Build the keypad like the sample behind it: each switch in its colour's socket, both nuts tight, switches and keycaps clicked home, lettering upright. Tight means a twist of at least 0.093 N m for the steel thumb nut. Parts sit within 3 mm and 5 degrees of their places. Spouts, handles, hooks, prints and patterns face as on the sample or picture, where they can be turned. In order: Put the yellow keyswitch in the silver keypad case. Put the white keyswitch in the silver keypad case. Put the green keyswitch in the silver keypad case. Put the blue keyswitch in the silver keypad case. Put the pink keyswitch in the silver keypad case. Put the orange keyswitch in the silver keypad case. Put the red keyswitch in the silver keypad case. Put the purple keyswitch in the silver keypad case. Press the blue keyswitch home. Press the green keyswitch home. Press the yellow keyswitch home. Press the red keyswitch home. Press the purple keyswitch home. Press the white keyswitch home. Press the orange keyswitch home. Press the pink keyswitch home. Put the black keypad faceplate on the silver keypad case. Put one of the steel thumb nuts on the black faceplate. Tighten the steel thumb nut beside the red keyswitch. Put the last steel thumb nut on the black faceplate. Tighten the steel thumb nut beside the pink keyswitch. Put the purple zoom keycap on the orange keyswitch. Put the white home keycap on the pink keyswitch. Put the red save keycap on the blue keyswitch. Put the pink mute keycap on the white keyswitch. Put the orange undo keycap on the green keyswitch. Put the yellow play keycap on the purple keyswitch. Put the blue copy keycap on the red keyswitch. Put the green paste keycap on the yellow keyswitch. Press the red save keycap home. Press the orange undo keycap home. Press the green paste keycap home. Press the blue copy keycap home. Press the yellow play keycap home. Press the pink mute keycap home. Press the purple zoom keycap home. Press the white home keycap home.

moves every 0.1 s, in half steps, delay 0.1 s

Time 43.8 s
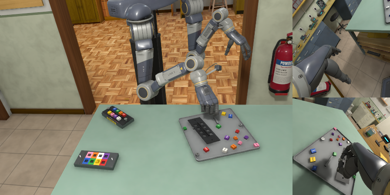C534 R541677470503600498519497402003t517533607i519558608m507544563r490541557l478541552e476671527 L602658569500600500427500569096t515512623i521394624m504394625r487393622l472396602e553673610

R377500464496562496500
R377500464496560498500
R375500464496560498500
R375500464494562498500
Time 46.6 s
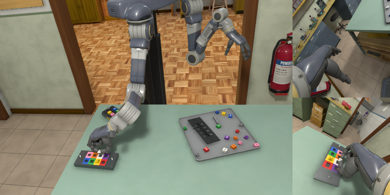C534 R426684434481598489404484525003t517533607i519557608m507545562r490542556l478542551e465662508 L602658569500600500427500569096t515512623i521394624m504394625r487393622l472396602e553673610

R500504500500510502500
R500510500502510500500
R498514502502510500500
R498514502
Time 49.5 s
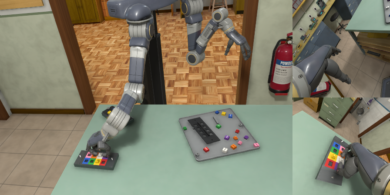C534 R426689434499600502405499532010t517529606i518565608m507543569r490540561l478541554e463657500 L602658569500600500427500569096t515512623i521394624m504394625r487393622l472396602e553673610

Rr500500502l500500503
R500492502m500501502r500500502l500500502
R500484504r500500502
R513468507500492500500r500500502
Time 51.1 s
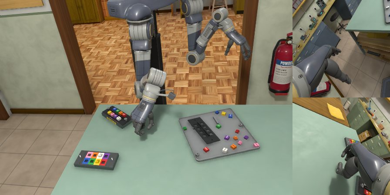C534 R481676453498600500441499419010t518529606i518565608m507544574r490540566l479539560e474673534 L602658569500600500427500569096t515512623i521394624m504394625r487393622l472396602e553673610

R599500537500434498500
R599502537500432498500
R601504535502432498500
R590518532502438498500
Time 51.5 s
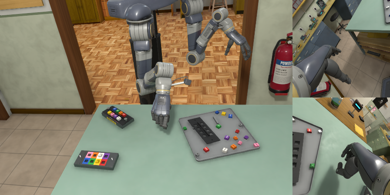C534 R503677461499600500490500401010t518529606i518565608m507544574r490540566l479539560e475673541 L602658569500600500427500569096t515512623i521394624m504394625r487393622l472396602e553673610

R572538527500450498500
R549544519500466498500
R523534508
R504520504500496500500
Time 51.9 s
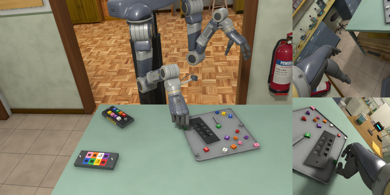C534 R518685466500600500523500403010t518529606i518565608m507544574r490540566l479539560e477673548 L602658569500600500427500569096t515512623i521394624m504394625r487393622l472396602e553673610

hold
hold
hold
hold
hold
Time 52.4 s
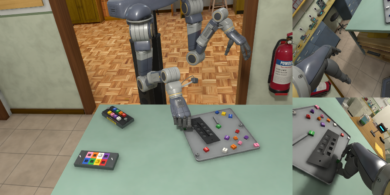C534 R518686466500600500524500403010t518529606i518565608m507544574r490540566l479539560e477673549 L602658569500600500427500569096t515512623i521394624m504394625r487393622l472396602e553673610

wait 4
R498500500500508500500
R498504500500514500500
R498510502500514500500
R498516504500514500500
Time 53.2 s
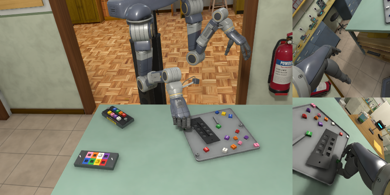C534 R518688466500600500514500401010t518529606i518565608m507544574r490540566l479539560e477673550 L602658569500600500427500569096t515512623i521394624m504394625r487393622l472396602e553673610

R498518502
R498518502500504500500
R498514502
hold
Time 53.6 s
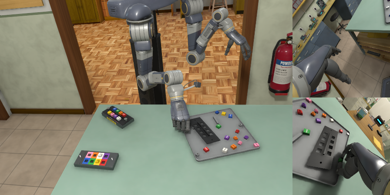C534 R518691466500600500511500401010t518529606i518565608m507544574r490540566l479539560e477673552 L602658569500600500427500569096t515512623i521394624m504394625r487393622l472396602e553673610

R498502500
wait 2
R500498502
Rt500504500i500496500
Rt500505500i500495500
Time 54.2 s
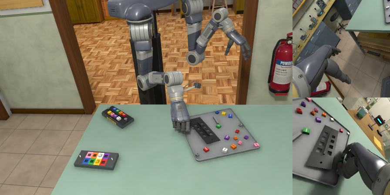C534 R518692466500600500511500401010t518529606i518565608m507544574r490540566l479539560e477673552 L602658569500600500427500569096t515512623i521394624m504394625r487393622l472396602e553673610

Ri500495500
Ri501495500
Ri501495500
Rt500498499i500499499
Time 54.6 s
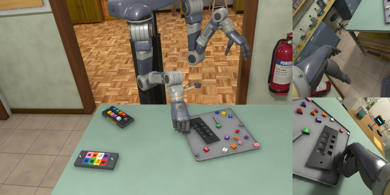C534 R518692466500600500511500401003t518533607i518559608m507544574r490540566l479539560e477673552 L602658569500600500427500569096t515512623i521394624m504394625r487393622l472396602e553673610

Rt500501498i500497498m500500499r500500498l500501498
Rt500504497i500496497m500500497r500500497l501500497
Rl501501497
Rt500506498i501494497m500500497r500500497l501501497
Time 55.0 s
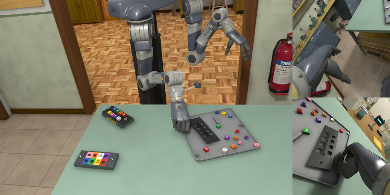C534 R518692466500600500511500401003t518533606i518559608m507544571r490540563l479539557e477673552 L602658569500600500427500569096t515512623i521394624m504394625r487393622l472396602e553673610

Ri501493497m500500497r500500497
Rm500500497r500500497l500500498
Rm500500497r500500497l500500498
hold
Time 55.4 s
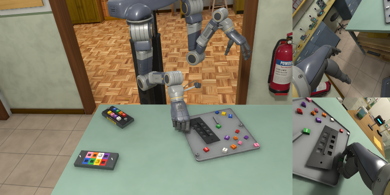C534 R518692466500600500511500401003t518533606i518559608m507544568r490540560l479540554e477673552 L602658569500600500427500569096t515512623i521394624m504394625r487393622l472396602e553673610

R498490502m500500497r500501497l500501498
R496478500
R480454493498502500500t500506497m500500497l500501498
R459436485498504502500m500501498r499501498
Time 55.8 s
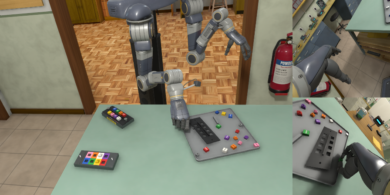C534 R516686465500600500511500401003t518533607i518559608m507544565r490541558l479541552e477673549 L602658569500600500427500569096t515512623i521394624m504394625r487393622l472396602e553673610

R428440475496506502500
R403456465494510504500
R391476459494512504500m500501499r500502499l500501499
R387492460496512504500
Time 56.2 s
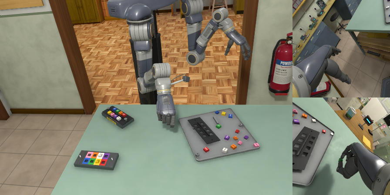C534 R496677457497600496504496400004t518533607i518559608m507545563r490542556l478542551e476673543 L602658569500600500427500569096t515512623i521394624m504394625r487393622l472396602e553673610

R387500460496512506500e489498485
R389500459494512506500
R389500459494512506500
R389498459494512506500
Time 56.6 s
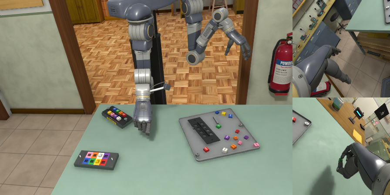C534 R471677447492600494495493400004t518533607i518559608m507546563r490543556l478542551e474673539 L602658569500600500427500569096t515512623i521394624m504394625r487393622l472396602e553672610

R389498457494512506500
R389500459494512506500
R389498459494512506500
R389498459494512506500
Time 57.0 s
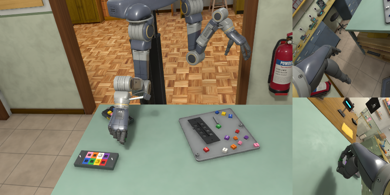C534 R446677437487599491486490401004t518533607i518559608m507546563r490543556l478542551e468671530 L602658569500600500427500569096t515512623i521394624m504394625r487393622l472396602e553672610

R391500459494512506500e458486467
R393504461494512506500
R410518468494510506500
R432530477496508504500
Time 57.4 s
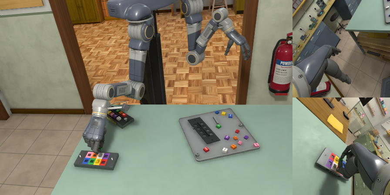C534 R423679428483598489478486403004t518533607i518559608m507546563r490543556l478542551e460668523 L602658569500600500427500569096t515512623i521394624m504394625r487393622l472396602e553673610

R463528486498504504500
R488520497
R500510502
hold
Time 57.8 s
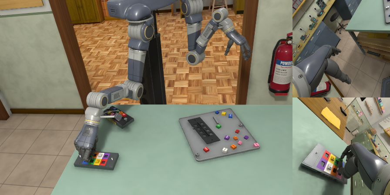C534 R418684426481598489477485404004t518533607i518559608m507546563r490543556l478542551e459668523 L602658569500600500427500569096t515512623i521394624m504394625r487393622l472396602e553673610

hold
hold
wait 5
R498502502500502500500
R498504500500504500500
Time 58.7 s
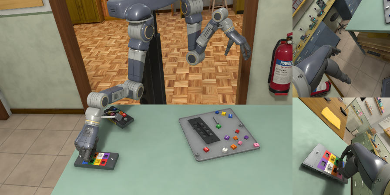C534 R418684426480597489476485404004t518533607i518559608m507546563r490543556l478542551e459668523 L602658569500600500427500569096t515512623i521394624m504394625r487393622l472396602e553673610

R498508500
R498512502498502500500
R500514504
R500512502500502500500
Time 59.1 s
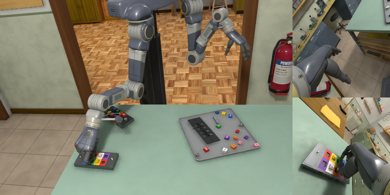C534 R418687426480597489475484405004t518533607i518559608m507546563r490543556l478542551e460668524 L602658569500600500427500569096t515512623i521394624m504394625r487393622l472396602e553673610

R502506502
R502500504
R502498504502500498500
R500498504503500492500
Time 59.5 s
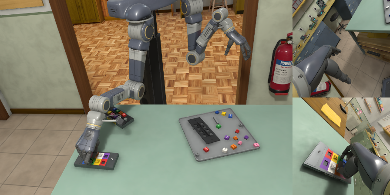C534 R418688426481598490474485405004t518533607i518559608m507546563r490543556l478542551e460668524 L602658569500600500427500569096t515512623i521394624m504394625r487393622l472396602e553673610

R498500502509500481500
R496502500514500475500
R496502500512500477500
R498500500507500483500
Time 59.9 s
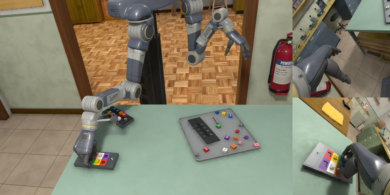C534 R418689426496600498473498404004t518533606i518559609m507546563r490543556l478542551e455665518 L602658569500600500427500569096t515512623i521394624m504394625r487393622l472396602e553673610

R498498502
hold
R500498502500500500500
hold
Rt500504498i501494497
Rt500501499i500498499
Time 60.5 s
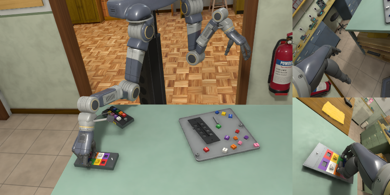C534 R418689426500600500473500404004t518533606i518559609m507546563r490543556l478542551e455664517 L602658569500600500427500569096t515512623i521394624m504394625r487393622l472396602e553673610

Rt500499500i500501500
Rt500497500i500502500
Rt500496502i499504500
Rt500497500i499506500m500499503r500498502l500498502
Rm500498507r500499504l500499503
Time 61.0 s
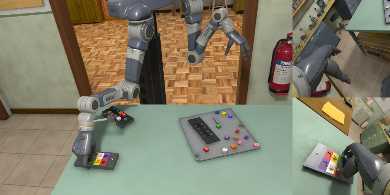C534 R418689426500600500473500404009t517530607i518562609m507546563r490543556l478542551e455664517 L602658569500600500427500569096t515512623i521394624m504394625r487393622l472396602e553673610

Ri500502499m500498507r500497505l501498506
Rm499499507r500499506l500500504
Rm499500505l500499502
Rr500500504l500500502
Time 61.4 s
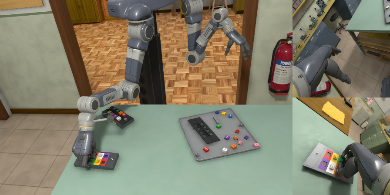C534 R418689426500600500473500404010t518529606i518565608m506543571r490540562l478540556e455664517 L602658569500600500427500569096t515512623i521394624m504394625r487393622l472396602e553673610

Rm500500502
Rr500500502
Rl500500501
R500488502r500500501
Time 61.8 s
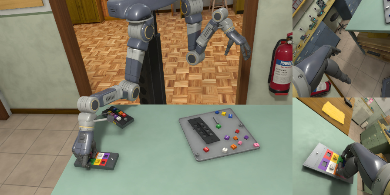C534 R418689426500600500473500404010t518529606i518565608m506543574r490540565l478540558e455664517 L602658569500600500427500569096t515512623i521394624m504394625r487393622l472396602e553673610

R504476504500498500500
R523456512500490500500l501500501
R546444523500478500500
R577454537500466500500
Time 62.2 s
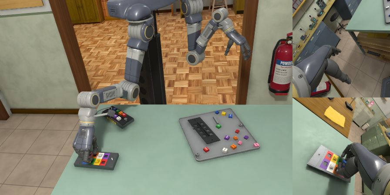C534 R423680428500600500481500402010t518529606i518565608m506543574r490540566l479540559e455664517 L602658569500600500427500569096t515512623i521394624m504394625r487393622l472396602e553673610

R601472547500454500500l500499501e516518531
R614488550502450500500
R616496552502448498500
R618500552500448498500
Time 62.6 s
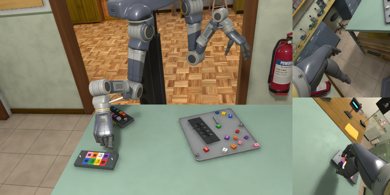C534 R450677440499600500522500402010t518529606i518565608m506543574r490540566l478539560e460668524 L602658569500600500427500568096t515512623i521394624m504394625r487393622l472396602e553673610

R616500552500448498500
R618500552502448498500
R618500552502448500500
R616500552500448500500
